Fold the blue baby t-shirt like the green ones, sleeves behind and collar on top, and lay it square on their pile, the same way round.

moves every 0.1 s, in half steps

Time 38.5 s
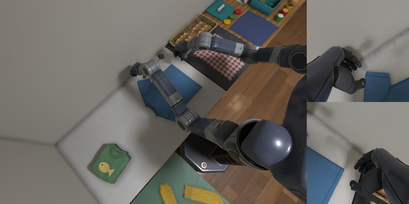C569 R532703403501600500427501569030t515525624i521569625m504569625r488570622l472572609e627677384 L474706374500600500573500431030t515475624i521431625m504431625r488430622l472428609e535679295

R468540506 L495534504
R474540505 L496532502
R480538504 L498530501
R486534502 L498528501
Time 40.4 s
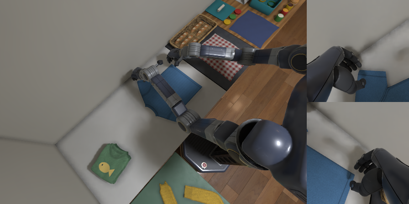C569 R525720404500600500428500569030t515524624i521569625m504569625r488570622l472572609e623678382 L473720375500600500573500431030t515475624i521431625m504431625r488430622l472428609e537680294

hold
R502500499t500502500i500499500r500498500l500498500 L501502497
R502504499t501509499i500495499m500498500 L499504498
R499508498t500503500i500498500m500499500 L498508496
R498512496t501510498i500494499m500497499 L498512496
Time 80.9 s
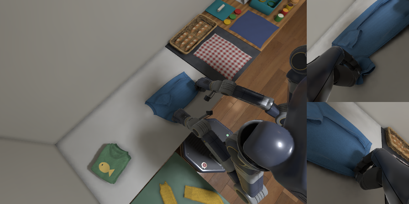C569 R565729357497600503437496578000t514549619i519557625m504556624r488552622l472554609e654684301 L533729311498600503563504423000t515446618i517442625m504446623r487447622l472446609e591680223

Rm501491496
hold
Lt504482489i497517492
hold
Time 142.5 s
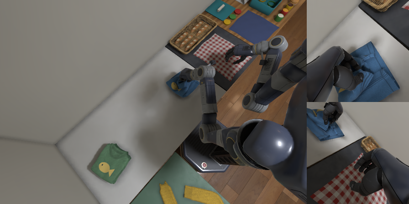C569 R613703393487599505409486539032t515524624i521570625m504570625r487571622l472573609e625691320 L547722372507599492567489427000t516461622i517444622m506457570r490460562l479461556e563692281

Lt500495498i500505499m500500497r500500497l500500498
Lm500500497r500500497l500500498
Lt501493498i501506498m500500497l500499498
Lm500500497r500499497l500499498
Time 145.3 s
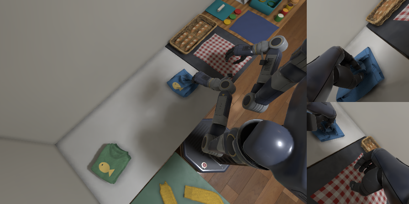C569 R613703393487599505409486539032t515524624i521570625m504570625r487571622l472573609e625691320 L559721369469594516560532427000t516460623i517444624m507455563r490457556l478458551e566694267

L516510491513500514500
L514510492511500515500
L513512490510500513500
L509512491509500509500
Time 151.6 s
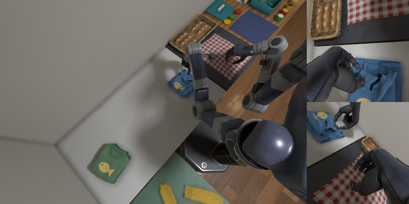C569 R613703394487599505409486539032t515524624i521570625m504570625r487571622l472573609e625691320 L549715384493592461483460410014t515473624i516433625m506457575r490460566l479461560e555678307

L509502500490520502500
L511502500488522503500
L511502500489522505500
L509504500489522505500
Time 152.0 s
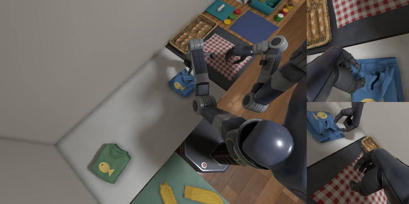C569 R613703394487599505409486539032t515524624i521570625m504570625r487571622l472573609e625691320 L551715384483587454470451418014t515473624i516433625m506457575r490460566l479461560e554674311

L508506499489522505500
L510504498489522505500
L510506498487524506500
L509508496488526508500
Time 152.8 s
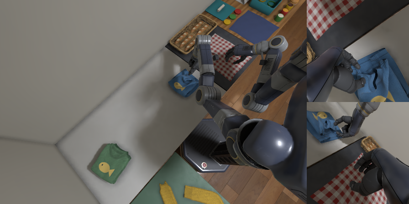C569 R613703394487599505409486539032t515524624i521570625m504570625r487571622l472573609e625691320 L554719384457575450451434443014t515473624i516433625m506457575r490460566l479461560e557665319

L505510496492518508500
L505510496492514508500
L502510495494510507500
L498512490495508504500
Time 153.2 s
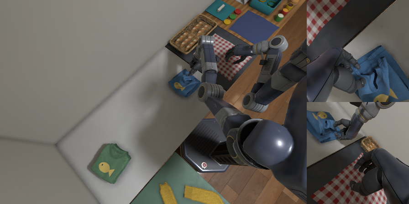C569 R613703394487599505409486539032t515524624i521570625m504570625r487571622l472573609e625691320 L554722383448570451449429452014t515473624i516433625m506457575r490460566l479461560e559663322

L494510487497506503500
L492508486497504503500
L489506485
L488504483
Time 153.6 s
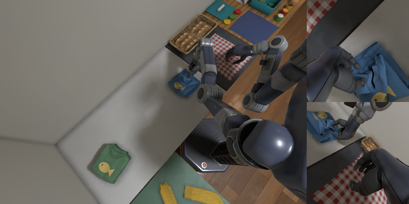C569 R613703394487599505409486539032t515524624i521570625m504570625r487571622l472573609e625691320 L552723380445568451449427455014t515473624i516433625m506457575r490460566l479461560e559665320

L487500486
L488500488
hold
hold
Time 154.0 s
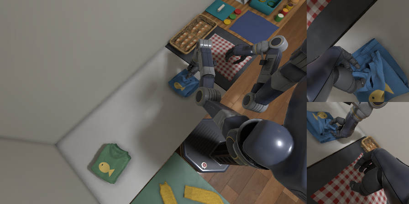C569 R613703393487599505409486539032t515524624i521570625m504570625r487571622l472573609e625691320 L550724379445568451449427455014t515473624i516433625m506457575r490460566l479461560e557667318

hold
L500498496
hold
Lt500498500i499502500
L498500496t500496499i500504499m500500499r500500499l500500499
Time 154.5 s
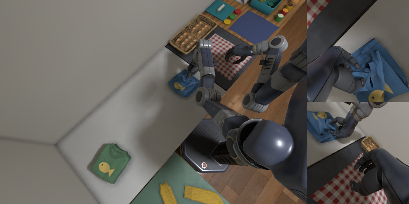C569 R613703394487599505409486539032t515524624i521570625m504570625r487571622l472573609e625691320 L550724379445568451449427455013t515472624i515434625m506457575r490460566l479461560e557667318

L497500497t501491498i501509498m500500497r500500497l500500497
Lt501487497i502513497
L498498496m500500497r500500497l501500497
L498498495t501492498i501507498m500500497r500500497l501499497
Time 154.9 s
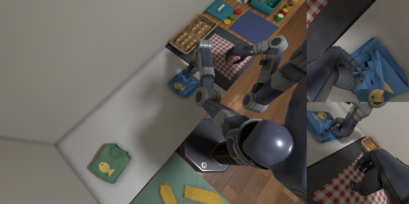C569 R613703394487599505409486539032t515524624i521570625m504570625r487571622l472573609e625691320 L550724378445568451449427455000t516461621i517446623m506457571r490460563l479461557e557667318

Lt500495499i500504499m500500497r500500497
Lt500495499i500505499m500500497r500500497l500500498
Lt500494499m500500497r500500497l500500498
L500500496t501493498i501506498m500500497l500500498
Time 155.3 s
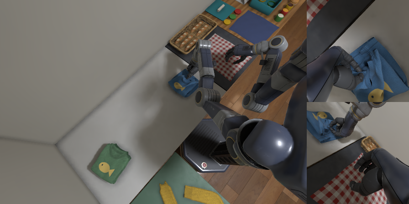C569 R613703394487599505409486539032t515524624i521570625m504570625r487571622l472573609e625691320 L549724378445568451449427455000t516461622i517446623m506457567r490460560l479460554e557668318

Lt501492498i501507498m500500497r500499497l500499498
L498498496m500500497l500499498
Li501508497
Lt501491497m500499498r500499499l500499499
Li502509497l500499499
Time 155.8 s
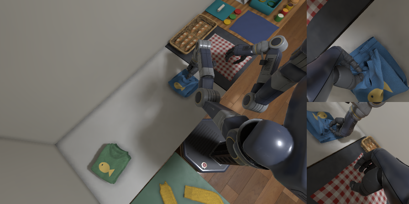C569 R613703394487599505409486539032t515524624i521570625m504570625r487571622l472573609e625691320 L549724378445568451449427455000t516460623i516445624m506456564r490459557l478459551e557668317

Lr499499499
Lm500499499r499499499
hold
Lt500490497r500498499
hold
L500498500502498499500
L499496503503496497500i501510496
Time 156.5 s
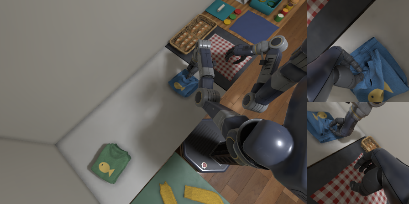C569 R613703394487599505409486539032t515524624i521570625m504570625r487571622l472573609e625691320 L549724378446569451449427454000t516460623i517445624m506455563r490457556l478458551e557668318

L498494505505494496500
L499492507505492496500
L500492509505490496500
L499492512506490495500
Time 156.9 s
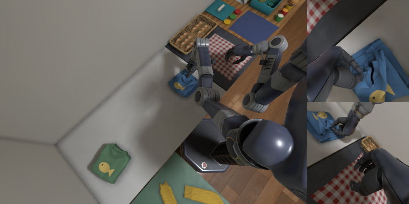C569 R613703394487599505409486539032t515524624i521570625m504570625r487571622l472573609e625691320 L549722381452572450450431448000t516460623i517445624m506455563r490457556l478458551e556667318

L497492512506488493500
L497494512508486492500
L495496513508484494500
L493498514508482494500
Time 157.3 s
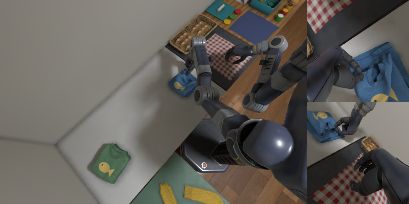C569 R613703394487599505409486539032t515524624i521570625m504570625r487571622l472573609e625691320 L548722384461577450453436439000t516460623i517445624m506455563r490457556l478458551e555665319

L493496514508482494500
L493496514508482494500
L492498517510480493500
L491500515511480495500
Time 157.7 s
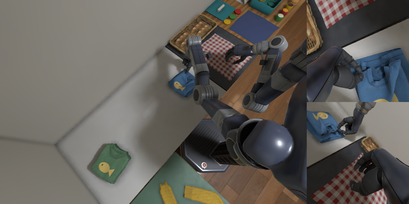C569 R613703394487599505409486539032t515524624i521570625m504570625r487571622l472573609e625691320 L547722388473582450460443428000t516460623i517445624m506455563r490457556l478458551e554664320

L492500512509480496500
L492498512509482496500
L491500510509482496500
L492502508510482498500
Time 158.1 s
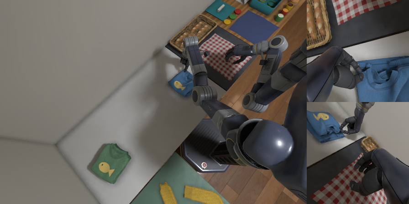C569 R613703394487599505409486539032t515524624i521570625m504570625r487571622l472573609e625691320 L546722391483586452470449419000t515460623i517445624m506455563r490457556l478458551e553664320

L494502507508484499500
L494502507507486497500
L494504505507486497500
L495504504506488499500
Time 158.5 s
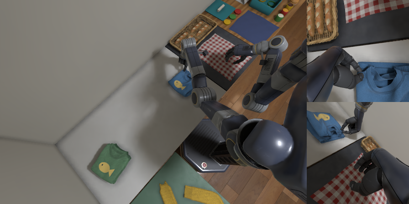C569 R613703394487599505409486539032t515524624i521570625m504570625r487571622l472573609e625691320 L545723394489589456478454414000t515460623i517446624m506455563r490457556l478458551e552666318

L496502502504490500500
L498500501504492500500
hold
hold
L501500497
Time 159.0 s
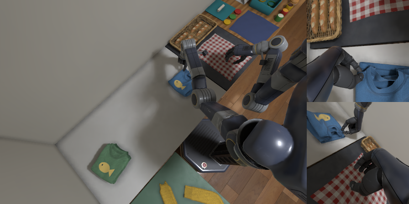C569 R613703394487599505409486539032t515524624i521570625m504570625r487571622l472573609e625691320 L544724394491590457483456412000t515460623i517446624m506455563r490457556l478458551e552667317

hold
hold
hold
L498498501
L496500502
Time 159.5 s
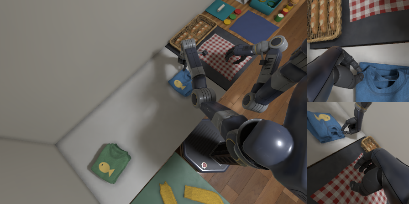C569 R613703393487599505409486539032t515524624i521570625m504570625r487571622l472573609e625691320 L544724395491590457482456412000t515460623i517446624m506455563r490457556l478458551e552667318

L496498502
L498498501
Lt501495498i501505498m500500502r500501502l500501501
Lt500504500i499496500m500501507r500503506l501501503
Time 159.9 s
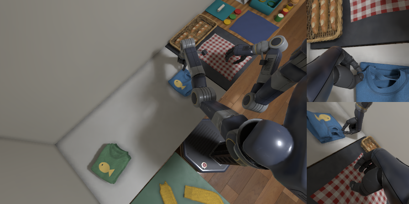C569 R613703394487599505409486539032t515524624i521570625m504570625r487571622l472573609e625691320 L544724395491590457482456412000t516460623i517445624m506455564r490457557l478459551e552666318

L499498498t499511501i498490501r500502507l501502507
Lt499512501i498489501r500501505l501501505
Lt500509501m500500502l500501503
Lm500500502r500500502l500500502
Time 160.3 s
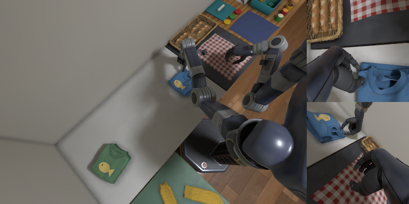C569 R613703394487599505409486539032t515524624i521570625m504570625r487571622l472573609e625691320 L543724395491590457482456412012t515471624i515435625m506456570r490459563l479461557e552665318

Li500499500m500500502r500500502
Lm500500502r500500502
Lm500500502r500500502l500500502
L501498497
L502498499m500500502r500501501
L503496501
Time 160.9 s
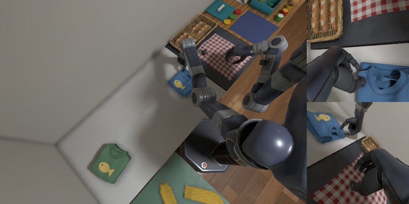C569 R613703394487599505409486539032t515524624i521570625m504570625r487571622l472573609e625691320 L543724396491590457482456412013t515472624i515434625m507456573r490459566l478461560e552665319

L502490505m500501501
L504484509
L504476509
L502472505
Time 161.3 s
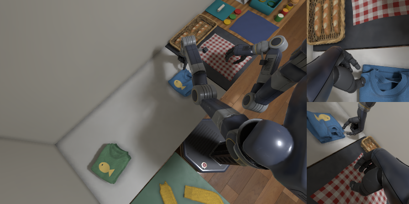C569 R613703394487599505409486539032t515524624i521570625m504570625r487571622l472573609e625691320 L544721398491590457482456412012t515472624i515434625m507457574r490460566l478461560e552663321

L503480501i500499500
L501492497
hold
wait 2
Rt500496501i499505501m500496498r500499500
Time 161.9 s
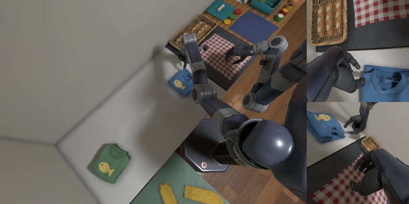C569 R613703394487599505409486539032t515524624i521570625m504570625r487571622l472573609e625691320 L544718398491590457482456412013t515472624i515433625m507457574r490460566l478461560e552662321

Rt500485502i498517502m501483486r501487493l501495499
Rt500473501i496525501m502474467r502473476l504479489
Rt500470498i495529497m502480461r502470455l507465469
Rt501477496i496520496m501490468r503482457l506472458
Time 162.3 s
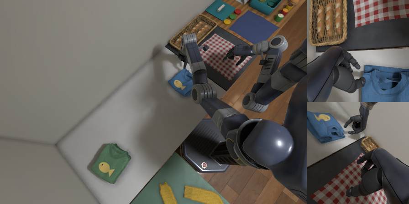C569 R613703394487599505409486539056t515500626i518595627m505546595r489544598l476551598e625691320 L544718398491590457482456412013t515472624i515433625m507457574r490460566l478461560e552662321

Rm501498480r501496469l503487465
Rt500495499r499503489
Rm500500495r500501496l500501492
Rt500504501i500496501m500500498r500500497l500501495 Lt500501500
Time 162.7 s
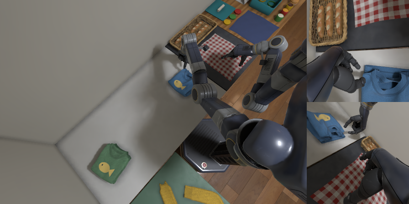C569 R613703394487599505409486539072t515488623i515606624m506544575r490541569l479538563e625691320 L544718398491590457482456412013t515472624i515433625m507457574r490460566l478461560e552662321

R495498494t500509502i500491502 L500490496502498499500
R491498489499500503500t500505502i500494502r500500498 L500478491504496498500t500503500i500498500
R485500485497498503500t500506501i500493501e501498487 L500470485505494498500
R480500480497498503500t500501500i500499500e503496483 L501466482508492499500t500503500i500497500
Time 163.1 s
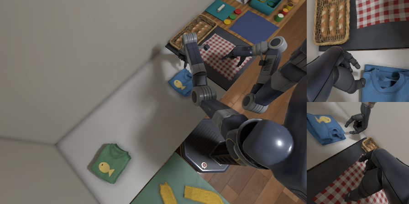C569 R611703392486599504409485539062t515494625i515598626m506544575r490540566l479539560e625691318 L545715397493591459484459410015t515474624i515432625m507457574r490460566l478461560e552665319

R478500479495498504500t500504501i500495501 L501466478510490498500
R475500478495498504500t500499500i499500500 L502468475510490498500t500502500i500497500
R472500477495498504500t500501500i500498500 L500476471511488500500t500502500
R470500476495498504500t500512501i500488501m500500498r500500498l500500499 L498484466513484499500t500503500i500497500
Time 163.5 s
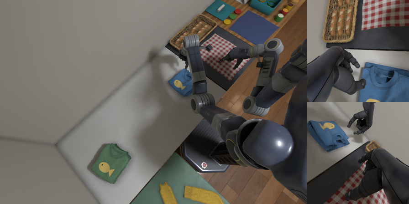C569 R606704387483599500409484538058t515496625i515595626m506544575r490540566l479539560e623689314 L545708392497594467492467406019t515477624i515429625m507457574r490460566l478461560e552673312

R468502473494498507500t500502499i500498499m500499500r500500501l501500500 L497488458516482497500t500503500i499497500
R466502473494498507500t500501499i500498499m500499500r500500501 L498488451516482497500
R464502474494498507500t500498499m500500501r500500501l500500501 L498488446517480499500t500503500i500497500
R464504472494498505500t500502500i500498500e485484476 L496490443519478498500
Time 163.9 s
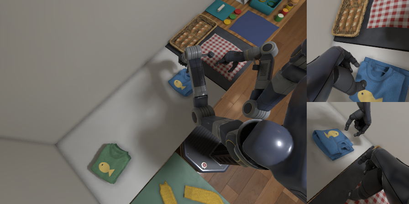C569 R598704382478597496409481537051t515500624i515591625m506543574r490540566l479539560e621686308 L544706383502598480505480402023t515480624i515426625m507457574r490460566l478461560e555683299

R462504473494498505500t500501500i500499500e485484476 L495492439521478497500t500504500i500497500
R462504473492496508500t500503500i500495500e490486478 L497494438519478498500
R461506476492496508500t500512500i500487500m500500498r500500498l501501498e494488481 L497496440520476500500t500504500i500497500
R462508478494496507500t500504500i500497500m500500499r499500500l501500500 L501498443520478500500t500502500i500498500
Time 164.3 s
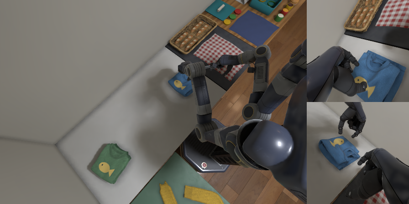C569 R589705376474596489409479536045t515505625i515585625m506544574r490540566l478539560e619683303 L544705370505600496523495403029t515483624i515423625m507457574r490460566l478461560e560691281

R462508478494496507500t499500500m500500501r500500501 L502500445519480503500t500503500i500497500
R462508480494498507500t500500499i500504500m500500501r500500501 L503504448517480503500
R465510481494498505500t500501500 L507508451517480503500t500502500i500498500
R468510482494496505500t500500499i500499500 L506510456517482503500
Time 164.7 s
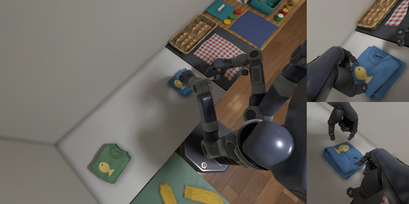C569 R580708371470594484409477535041t515508624i515585625m506544574r490540566l479539560e618681299 L544706359503599511538509408033t515486624i515420625m507457574r490460566l478461560e566695262

R469508483494496505500t500502500i500497500e495494494 L507512457514484502500t500502500i500498500
R469508485494498505500t500507500i500493500m500500498r500500498l500500498 L506514460512484503500
R473508488496498506500t500502500i500499500m499500500r500500499l500501500 L506514464512486503500
R478506490497498503500t500502500m500500501r500500501 L508514468511488504500t501501500i500499500
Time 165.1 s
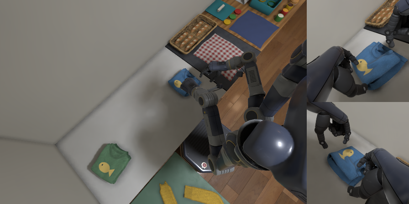C569 R573710368467592479409475534035t515512624i515580625m506544573r490540565l479539559e618680298 L545708351498598522548520415035t514488624i515419625m507457574r490460566l478461560e571693245

R481504491497498503500i500502500m500500501r500500501l500500501 L508514473508490503500
R483506492497498503500 L505510478508492503500
R489504494 L505506487505494502500
hold
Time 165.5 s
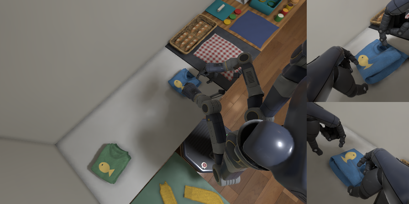C569 R569711366466591477409474533036t515512624i515582625m506544574r490540566l479539560e618680298 L546711346495596527553526419036t515488624i515418625m507457574r490460566l478461560e574690236

hold
hold
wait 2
R504498500 L502500499
hold
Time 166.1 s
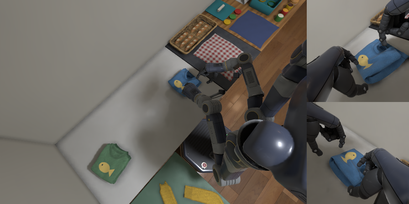C569 R569711366466591477409474533036t515512624i515582625m506544574r490540566l479539560e618680298 L546711346495596527553526419036t515488624i515418625m507457574r490460566l478461560e574690236

hold
R498502501497502499500i500499500 L501502502500498500500
R496506500497504497500t500501500 L500506504499496498500t500499500i500501500
R494508501497504497500t500505500i500495500m500500499r500500499l500500499 L499510507498496496500t500494500i501506500m500500499r500500499l501500499
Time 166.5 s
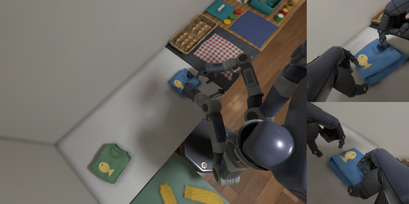C569 R568712367466591476410476535035t515512624i515581625m506544574r490540566l479539560e618680298 L546712347495596527555525420035t515488624i515419625m507457574r490460566l478461560e574690237

R492510501496504495500t500503500i500497500m501500500r500500499l501500500 L499510507498496496500t500497500i500503500m499500500r500500501l501500500
R493514503496506495500t500507500i500494500m500500499l500500499e492500501 L496514506498494496500t500495500i500504500r500499500
R493518503496506495500t500501500i500499500m500500501r500500501l501500500e491498500 L496518506498494496500t500501500i499500500m500500501r500500501
R492520501496504495500e494498501 L497518508498494496500t500500501
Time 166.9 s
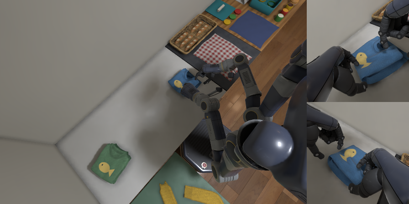C569 R566715367469591474410481539028t515517624i515577625m506544574r490540566l479539559e617680298 L545716349497597525559522422030t515484624i515422625m506457574r490460566l479461560e573691240

R494522501498504495500 L499520507498496496500t499500500i500501500
R496524502 L500524504i501500500
R496524502497502499500 L498524501499498498500
R498524501 L498524501
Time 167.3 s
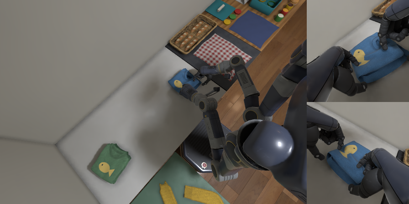C569 R565721368470591472411484542030t515516624i515578625m506544575r490540566l479539559e617680299 L544721350499597524561520423029t515483624i515423625m506457574r490460566l479461560e573692241

R500524500 L500524500
R503524501 L500524500t500501500i499500500
R502522499 L500520500
R500518500 L502518499
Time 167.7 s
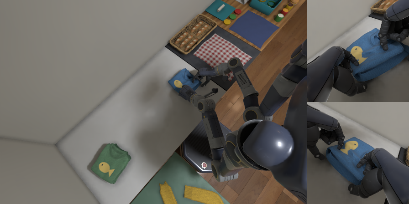C569 R565726368470591472411484542030t515516624i515578625m506544575r490540566l479539559e617680299 L544726350499597524561520423030t514484624i515422625m506457574r490460566l479461560e573692241

R500516500 L502514499
R502508499 L502508499
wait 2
Lt501500500
hold
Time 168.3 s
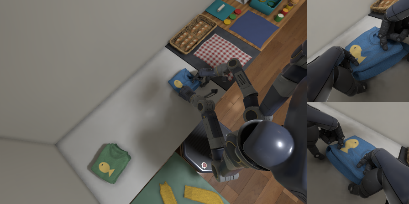C569 R565728368470591472411484542029t515517624i515578625m506544575r490540566l479539559e618681300 L544727350499597524561520423030t514484624i515422625m506457574r490460566l479461560e573691240

R498502501t500504500i500495500m500500499r500500499e493498499 L498504501497500497500t501495500i501504500m500500499r500500499
R496502502499500498500t500509499i501490499m500500497r500500497l500500498 L497504503493500494500t501491499i501509499m500500497r500500497l500500497
R496504502498500496500t500514498i501486498l500500497 L498504505493500494500t501486498i501513498
R496502502498500496500t500510498i501490498m500500497r500500497 L498502505t501491499i501509499m500500497r500500497
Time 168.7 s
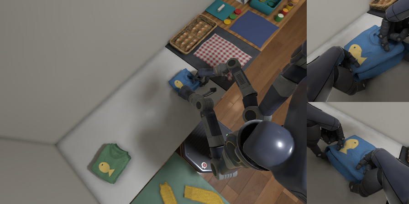C569 R564728368472592472410485542018t516524623i516570625m506544572r490540564l479539558e617681300 L544728351502598520562515423018t516476623i516430624m506457572r490460564l479461557e573692243

R496500502t500509499i500491498m500500497r500500497l501500497 L499500503t500489498i501511498m500500497r500500497l501500498
R498500501501500502500t500504500i500495499m500500497r500500497 L500500500t500491499i501509499m500500497r500500497l501499498
R500500500502500504500t500504500i500496500m500500497r500500497l501501498 L500500500501500502500i501509499m500500497r500500497l501499498
R500500500502500504500t500503500i500496500m500500497r500500497l500500498 L499500503503500503500t500494499i500507499m500500497r500500497l500500498
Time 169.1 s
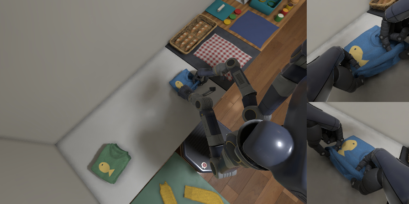C569 R563728369472592472410485542007t516531623i516563624m506544569r490540561l479539555e617681301 L543728351502598520562515423003t516466622i517439623m506457568r490460561l479460555e572692244

R498500501502500505500t500504500i500496500m500500497l500500498 L501500502504500505500m500500497l500500498
R498500501502500505500t500504499i500495499m500500497r500501497l500500498 L500502500504500505500t500498500i500503499m500500497r500499497l500500498
R499500498502500505500m500500497l500501498 L500500500506500504500t499500501i500501500m500500497l500499498
R499500498505500506500t499503499i500496499m500501498 L500500500506500504500t499499500m500499498
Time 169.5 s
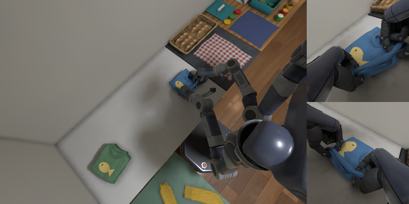C569 R562728369468591473411481541001t516535622i516559623m506544565r491540558l479540552e617681300 L543728352499597524561520423001t516465622i516441623m507457565r491459558l479460553e573692242

R500500500505500506500m500501498r499501499l500501499 L498500501507500506500t500495499i501505499r499499499l500499499
R500500500503500507500t500504499i501496499l500501499 L499500503507500506500t500493498i501507498m500498499r499499499
R500500500503500507500t500506499i501494499m500501499r499501499 L501500502507500506500t500492498i501508498
R498500501504500509500r500502499 L500502500507500506500t500492498r500498499
